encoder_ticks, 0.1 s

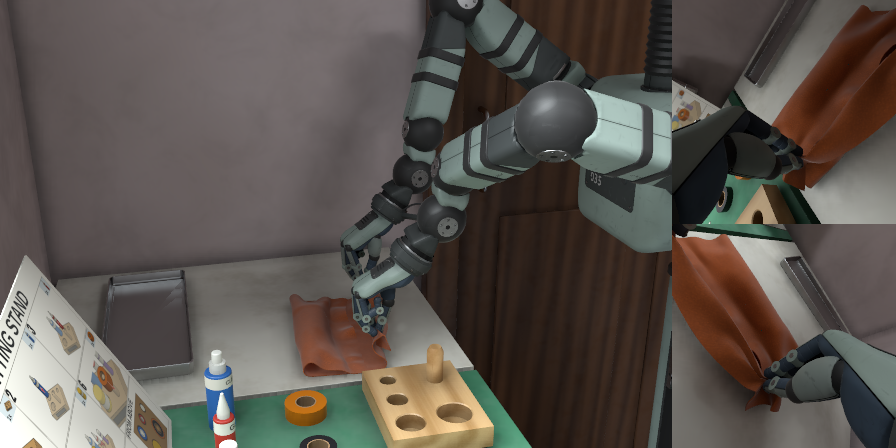R joints 135 6 14 123 14 24 -2, 486 -161 57, 0 -1 -100, 100 7 0, 0, tips 13 32 106, 21 41 105, 6 41 106, -8 36 47. L joints 113 10 57 106 53 23 -7, 511 20 60, 0 1 -100, -99 17 0, 0, tips 12 -32 105, 19 -39 105, 6 -40 106, -8 -36 47. Torso joints 686. Base. Camera 784 1089 639, -19 -92 -35, -98 21 -2
3588,2120,2206,3453,2208,2324,2024,0,13,32,106,21,41,105,6,41,106,-8,36,47,3330,2167,2698,3249,2651,2307,1964,0,12,-32,105,19,-39,105,6,-40,106,-8,-36,47,686,0,0,2048

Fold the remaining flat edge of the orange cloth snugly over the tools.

3586,2136,2195,3405,2182,2280,1974,0,15,58,95,17,31,101,4,29,99,-8,35,48,3330,2167,2698,3249,2651,2308,1964,0,15,-56,95,17,-31,101,3,-28,99,-8,-36,47,686,0,0,2048
